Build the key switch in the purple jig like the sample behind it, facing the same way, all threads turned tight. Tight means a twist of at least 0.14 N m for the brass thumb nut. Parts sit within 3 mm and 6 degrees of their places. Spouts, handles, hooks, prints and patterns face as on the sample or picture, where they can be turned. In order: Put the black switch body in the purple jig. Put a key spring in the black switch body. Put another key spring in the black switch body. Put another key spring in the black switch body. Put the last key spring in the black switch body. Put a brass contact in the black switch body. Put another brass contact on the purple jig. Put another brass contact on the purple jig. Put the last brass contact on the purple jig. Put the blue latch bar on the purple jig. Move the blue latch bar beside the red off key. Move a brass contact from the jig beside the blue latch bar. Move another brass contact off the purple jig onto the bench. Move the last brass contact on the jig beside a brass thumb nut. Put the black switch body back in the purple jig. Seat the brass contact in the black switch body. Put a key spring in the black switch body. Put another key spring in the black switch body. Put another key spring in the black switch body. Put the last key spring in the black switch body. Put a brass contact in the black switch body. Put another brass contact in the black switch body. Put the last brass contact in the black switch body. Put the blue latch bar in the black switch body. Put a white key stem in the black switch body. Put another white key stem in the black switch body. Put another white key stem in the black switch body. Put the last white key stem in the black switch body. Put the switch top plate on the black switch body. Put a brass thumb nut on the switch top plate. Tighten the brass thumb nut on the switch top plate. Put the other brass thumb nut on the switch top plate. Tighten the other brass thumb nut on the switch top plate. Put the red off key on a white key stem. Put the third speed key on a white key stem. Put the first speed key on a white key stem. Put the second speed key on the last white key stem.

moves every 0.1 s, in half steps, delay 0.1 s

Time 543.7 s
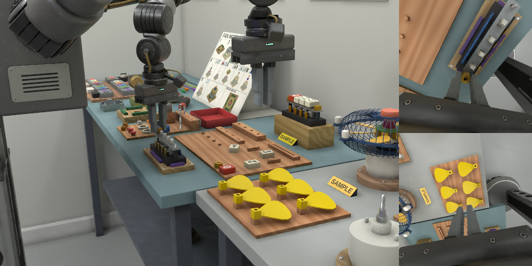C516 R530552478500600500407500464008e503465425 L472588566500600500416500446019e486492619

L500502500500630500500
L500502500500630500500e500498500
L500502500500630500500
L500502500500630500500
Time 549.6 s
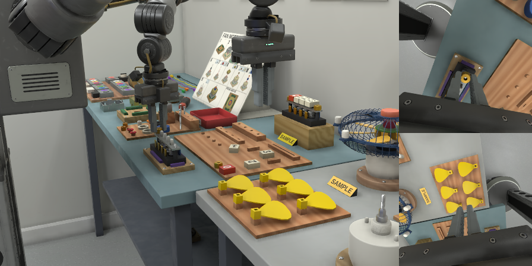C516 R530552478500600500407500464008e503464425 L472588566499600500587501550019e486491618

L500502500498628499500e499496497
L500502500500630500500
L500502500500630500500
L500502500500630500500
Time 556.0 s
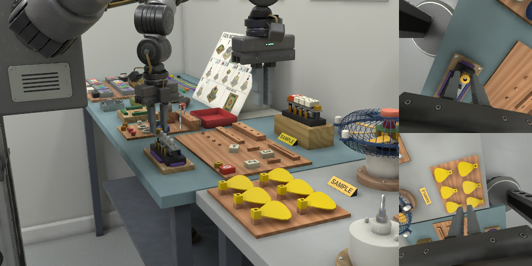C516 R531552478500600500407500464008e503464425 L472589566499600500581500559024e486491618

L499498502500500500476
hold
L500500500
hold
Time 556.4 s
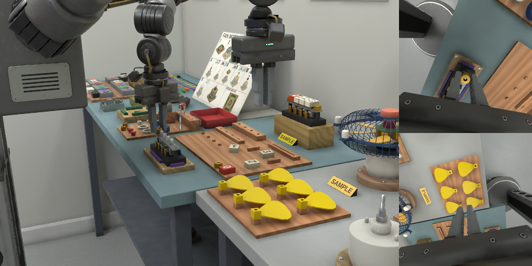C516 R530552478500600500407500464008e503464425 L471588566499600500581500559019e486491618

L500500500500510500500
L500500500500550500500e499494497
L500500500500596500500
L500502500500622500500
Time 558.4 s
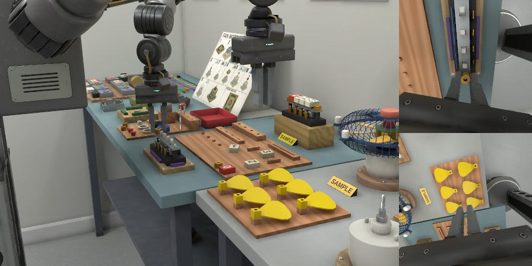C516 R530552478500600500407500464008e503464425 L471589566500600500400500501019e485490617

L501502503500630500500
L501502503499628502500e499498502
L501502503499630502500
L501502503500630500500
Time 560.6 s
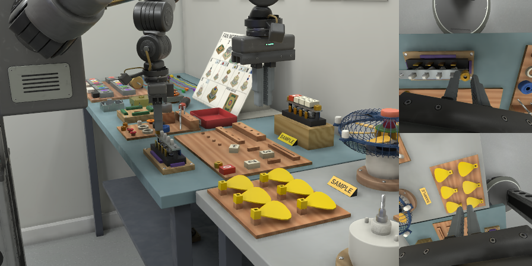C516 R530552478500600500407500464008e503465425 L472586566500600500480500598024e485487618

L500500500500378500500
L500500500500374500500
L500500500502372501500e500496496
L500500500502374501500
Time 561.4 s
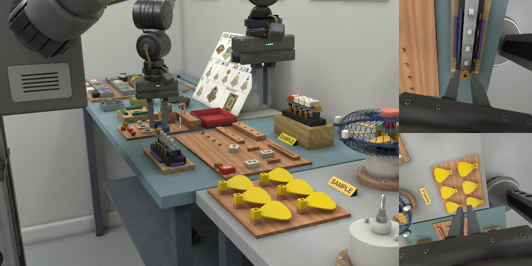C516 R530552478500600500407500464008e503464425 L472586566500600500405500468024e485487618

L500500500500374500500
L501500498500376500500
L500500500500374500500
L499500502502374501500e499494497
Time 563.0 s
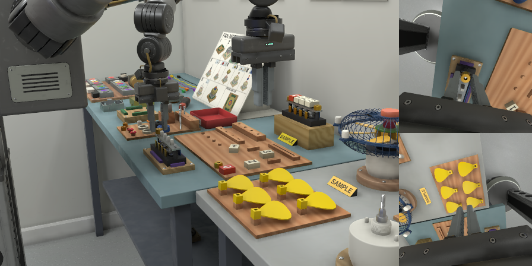C516 R530552478500600500407500464008e503464425 L472588566499600500591501541024e485490618

hold
L498500499500500500500
L500500500
L500500500500500500476
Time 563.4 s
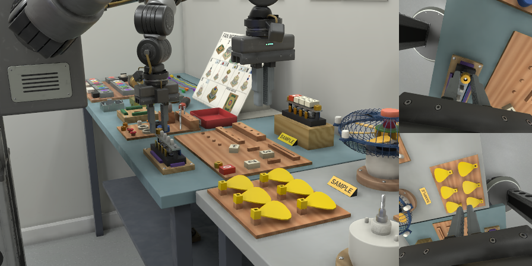C516 R530552478500600500407500464008e503464425 L472589566500600500590500544024e485490618

hold
hold
hold
L500500500500508500500e499492497
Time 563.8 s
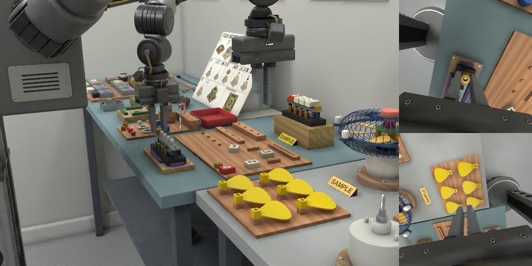C516 R530552478500600500407500464008e503464425 L472589566500600500590500544019e485490618

L500500500500548500500
L500502500500592500500
L500502500500618500500
L500504500500626500500e502500501
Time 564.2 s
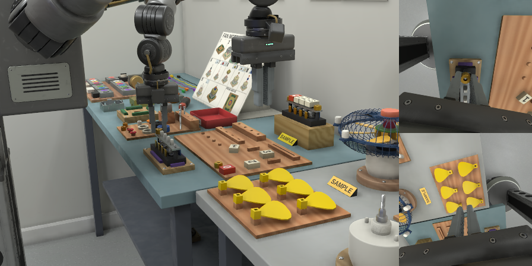C516 R530552478500600500407500464008e503464425 L472589566500600500600500504019e485490617

L498504499499626502500
L497504501499624502500
L497504501499624502500e501500498
L499504502500626500500
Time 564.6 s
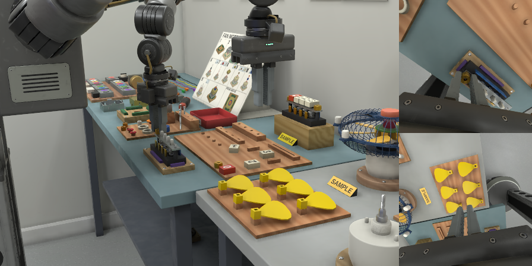C516 R530552478500600500407500464008e503465425 L472589566499600500568501427019e485490617

L499504502498626499500
L499504502499626502500
L499504502499626502500e500500500
L499504502500626500500
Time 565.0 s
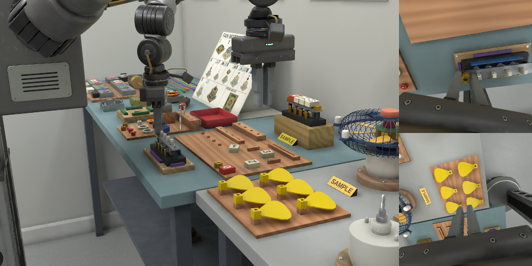C516 R530552478500600500407500464008e503464425 L472589566499600500488500401019e486490617

L499504502500624500500
L499504502500626500500
L499504502499626502500e500500500
L499504502499626502500
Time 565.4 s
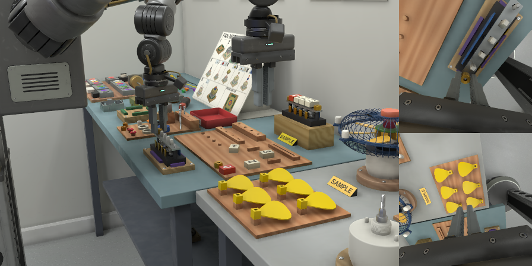C516 R530552478500600500407500464008e503464425 L472589566500600500416500445019e486489617

L499502502499626502500
L499502502500626500500
L501504503499626502500e500498500
L499502502499626502500
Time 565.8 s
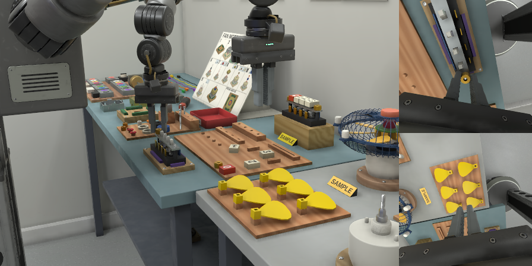C516 R530552478500600500407500464008e503464425 L472589566500600500404500528019e485489617

L499502502500626500500
L497502501498626499500
L497502501499626502500
L499500502499620502500e498496499
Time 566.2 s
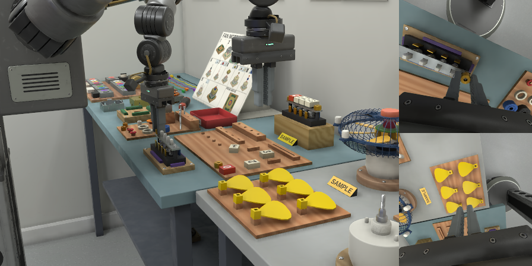C516 R530552478500600500407500464008e503464425 L472589566500600500459500591020e485489617

L499500502500578500500
L500500500500534500500
hold
L500500500500502500500
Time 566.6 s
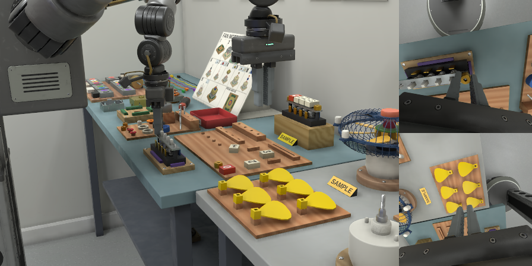C516 R530552478500600500407500464008e503464425 L472589566499600500503500600019e485489617

hold
L500500500500502500510
L500500500500502500505
hold
hold
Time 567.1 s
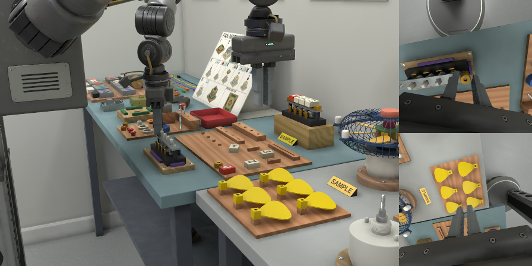C516 R530552478500600500407500464008e503464425 L472589566499600500504500600029e485489617

hold
hold
hold
hold
R499492506500492500500 L500494500
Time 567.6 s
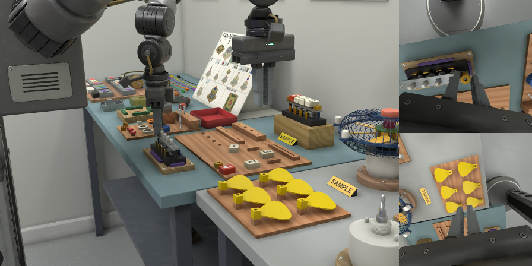C516 R530552478500600500407500464008e503464425 L472589566499600500504500600024e485489617

R495486516500480500500 L500486500
R485484536500452500500 L499464502
R477486554500426500522 L499442502500498500500
R472492569500406500500e513474555 L499424506500494500500
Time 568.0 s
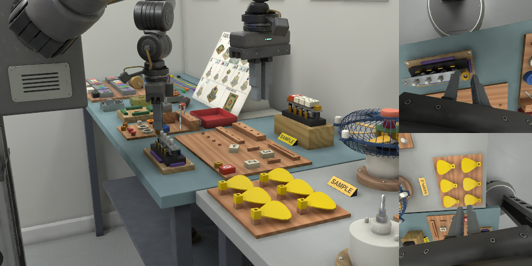C516 R529549482500600500417500444008e503463428 L472585566499600500504500600024e485486617

R468498579500396500500e516474566 L500418512500486500500
R469510582500390500500e520482571 L503426530500468500500
R467524581500390500500e525494574 L505442550500446500500
R470548580500392500500e535510577 L507460565500426500500
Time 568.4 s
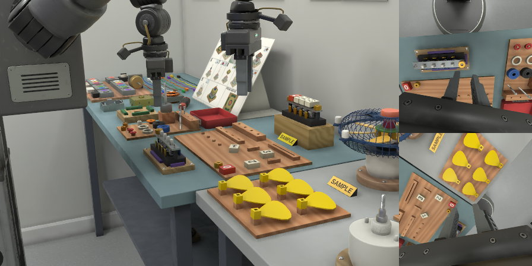C516 R523550498500600500475500403030e507458440 L472569570500600500488500599024e478472622

R471572578500396500500e542528584 L508468575500414500500
R470590576502398501500e546544589 L508472580502408501500
R471596574502400501500e544554593 L508472580502408501500
R472598569502402501500e539558594 L508472580500408500500
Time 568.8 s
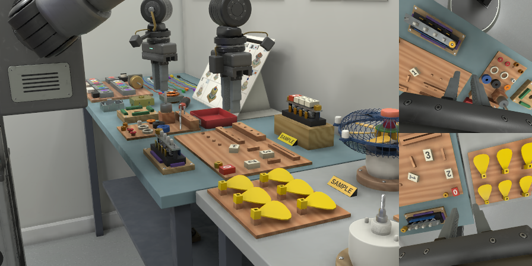C516 R517565513500600499546500411030e515463458 L474563585499600500434500575024e469466638

R475598564500408500500 L508472580501408498500
R476594558501418498500 L506472583500414500500
R480588551503430499500 L508474587500422500500e432494566
R486566534503452499500 L509480597500444500500e427498566
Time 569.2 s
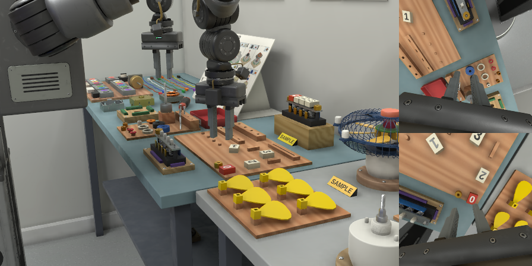C516 R512584526500600499589500454030e522475477 L475557602500600499403500523024e456464653

R492542521500472500500 L510482607502466501500
R496520507500486500500 L509486616
R498506503 L510488618
L511490617e433506541
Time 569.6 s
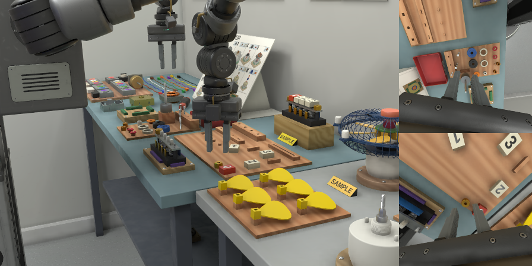C516 R510592530500600500596500472030e523483485 L477554623500600499400500502024e441466667

L511490609e439494526
L509490585503500499500e457492516
L506492555
L505496526
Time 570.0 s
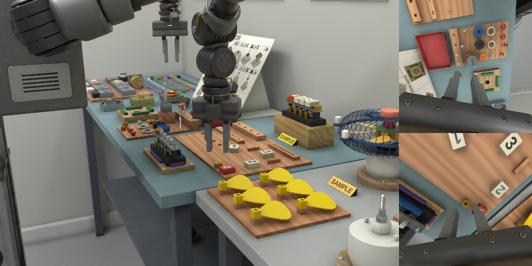C516 R510592530500600500596500472030e523483485 L479552643500600499400500501024e429466674

hold
L500500500
hold
hold
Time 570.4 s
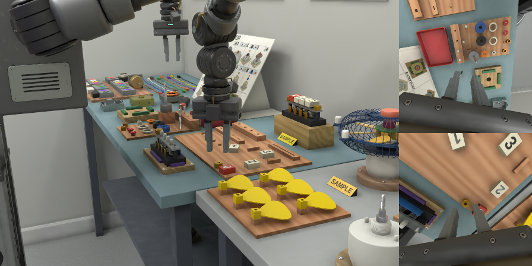C516 R510592530500600500596500472030e523483485 L479552645500600500400500502024e428467674

hold
R500508500
R501516498
R501526498
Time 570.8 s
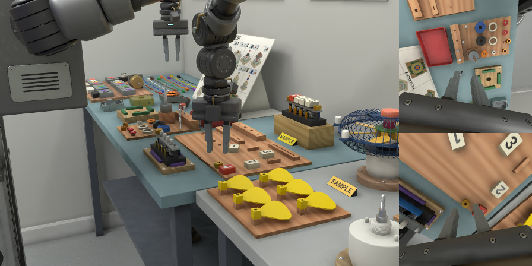C516 R510593530500600500596500472030e524484485 L479552645500600500400500502024e428466674

R500532500e509536501
R500534500e510544495
R498530499e508542498
R500520500e504526500
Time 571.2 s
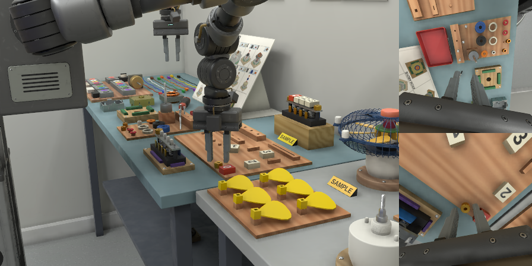C516 R510599530500600500596500472030e525490485 L479552645500600500400500502024e428467674

R500510500
hold
hold
R500500500500500500470
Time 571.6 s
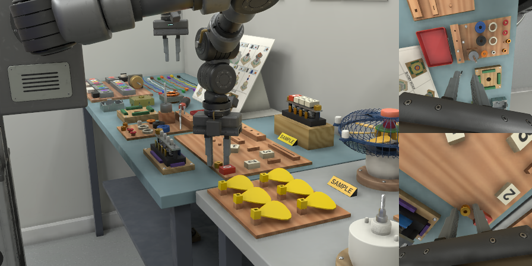C516 R510601530500600500596500472030e526494485 L479552645500600500400500502024e428466674

hold
hold
hold
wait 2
R500494500
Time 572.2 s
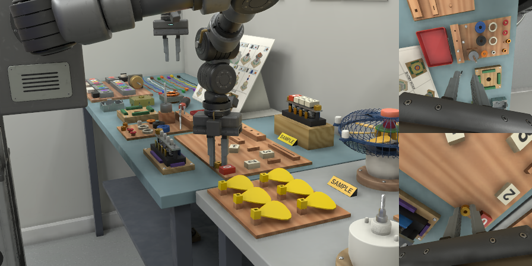C516 R510601530500600500596500472019e526494485 L479552645500600500400500502024e428466674

R500484500
R500460500
R498438499
R496420500500490500500
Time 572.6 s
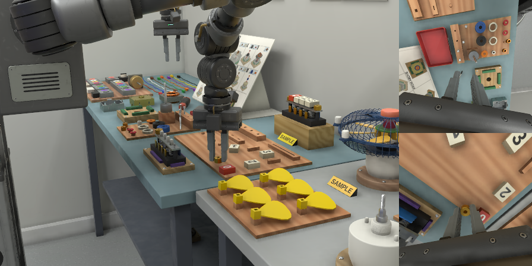C516 R510596530500600500596500472019e525491484 L479552645500600500400500502024e428466674

R488418500500476500500
R479436504500448500500
R469458505500422500500e483458513
R462478505500400500500e485468521
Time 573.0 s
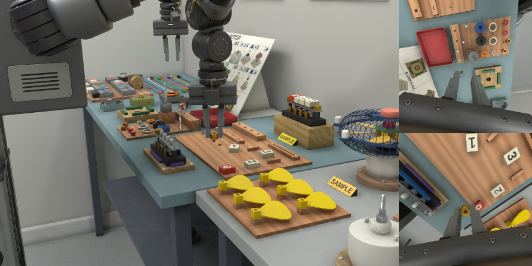C516 R507582530500600500600500497019e523479481 L479552645500600500400500502024e428466674

R457490504500390500500e487478525
R456496506500386500500
R456500506500384500500
R456500506499384502500
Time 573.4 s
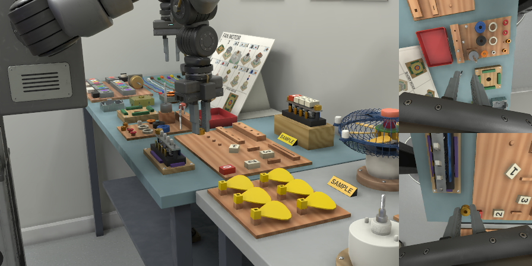C516 R499580532500600500575499566019e520474486 L479552645500600500400500502024e428467674

R455500505499386502500e489494533
R454502507500386500500e490494536
R456506506500386500500e489498538
R459514506500394500500
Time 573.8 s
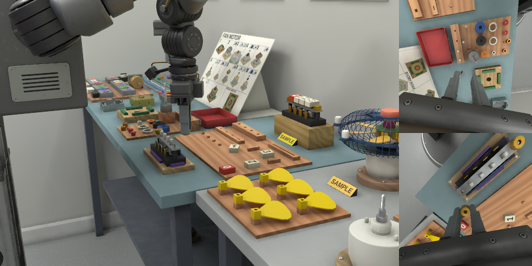C516 R490580533500600500505500600019e518473492 L479552645500600500400500502024e428466674

R467520504500410500500
R477520503500440500500
R487518502500466500500
hold
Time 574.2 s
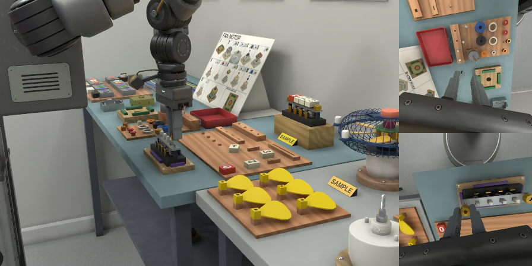C516 R484584534500600500452500588019e518476499 L479552645500600500400500502024e428467674

R498504499500496500500
hold
hold
R500504500
R500508500
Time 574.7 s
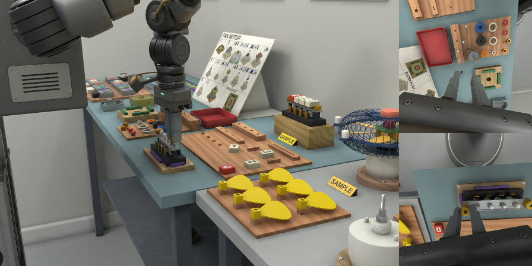C516 R484585534500600500449500586019e518477500 L479552645500600500400500502024e428467674

R500512500
R500512500
R500512500
R500510500
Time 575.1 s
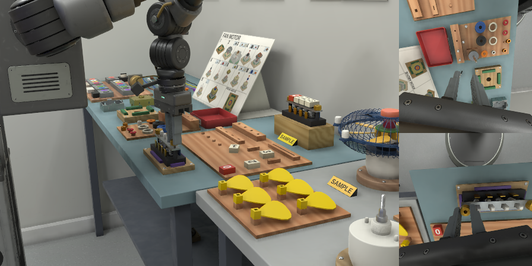C516 R484587534500600500449500586019e518479501 L479552645500600500400500502024e428467674

hold
hold
R500502500500550500500
R500502500500600500500e498498503
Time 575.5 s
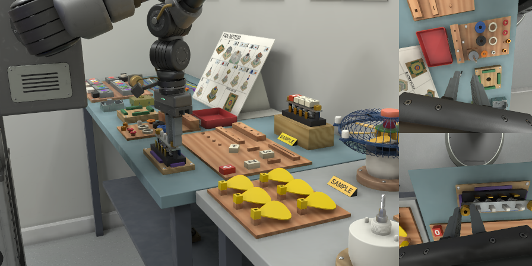C516 R484588534500600500451500587019e519480501 L479552645500600500400500502024e428467674

R500502500500626500500
R500502500500630500500e499498502
R500502500500630500500
R500502500500630500500e498500503
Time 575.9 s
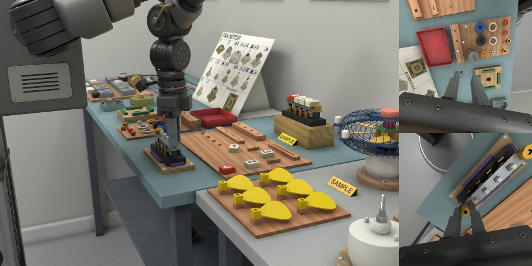C516 R484588534500600500533500594019e518480501 L479552645500600500400500502024e428467674

R500502500500630500500
R500502500500632500500e499498502
R500502500500632500500
R500502500500632500500
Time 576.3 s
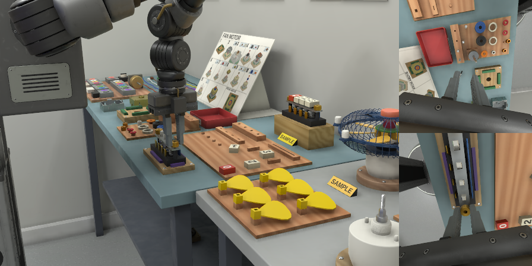C516 R484588534500600500594500533019e518480501 L479552645500600500400500502024e428467674

R500502500500630500500e499500502
R500502500501630498500
R500502500501632498500
R500502500500632500500e499500502
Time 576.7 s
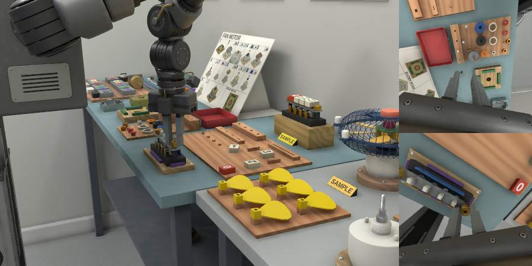C516 R484588534500600500585500447019e518480501 L479552645500600500400500502024e428467674

R500502500500630500500
R500502500500630500500e498498503
R500502500500632500500
R500502500500630500500e502498501
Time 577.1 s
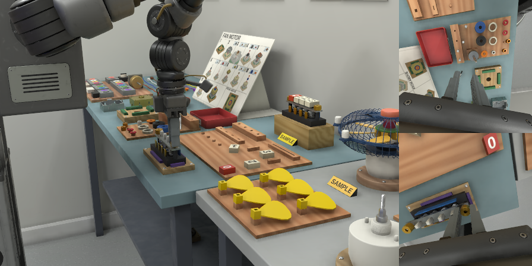C516 R484588534500600500512500401019e518479501 L479552645500600500400500502024e428467674

R500502500500630500500
R500502500500630500500e498498503
R500502500500630500500
R501502498500630500500
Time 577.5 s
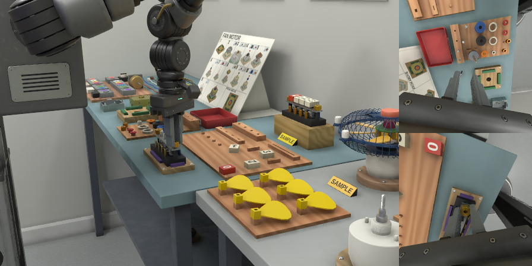C516 R484588534500600500430500429019e518479502 L479552645500600500400500502024e428467674

R501502498500630500500e500500500
R501502498500622500500
R501502498500580500500
R500502500500534500500
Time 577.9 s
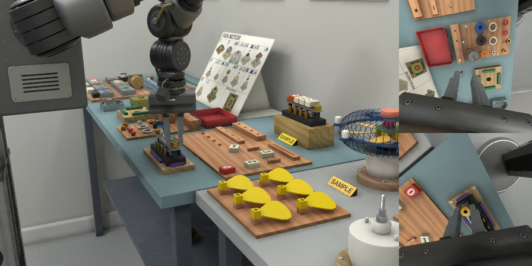C516 R484588534500600500400500505019e518479502 L479552645500600500400500502024e428467674

hold
hold
R500502500500500500500
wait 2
R501502498500498500510
R501502498500498500505
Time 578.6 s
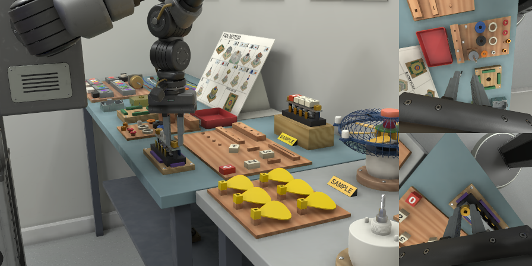C516 R484588534500600500401500513019e518479502 L479552645500600500400500502024e428467674

hold
hold
hold
hold
R497494501500488500500
